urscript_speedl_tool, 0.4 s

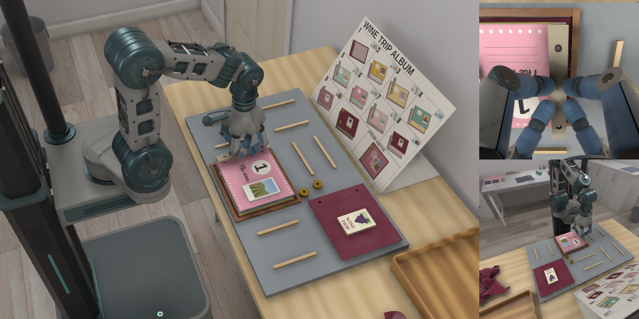R 5 1032 970, -1 100 0, 41 0 91, 20, tips 0 -20 155, 19 0 155, 0 19 155, -20 0 155. Base. Camera 1111, 0 74 67, 100 0 0

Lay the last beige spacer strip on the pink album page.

speedl(in_tool([0.000, 0.000, 0.036, 0.00, 0.00, 0.00]), a=5)
rq_move(247)
set_thumb([0.000, 0.000, 0.000])
set_index([0.000, 0.000, 0.000])
set_middle([0.000, 0.000, 0.000])
set_ring([0.000, 0.000, 0.000])
set_base([0.000, 0.000, 0.000])
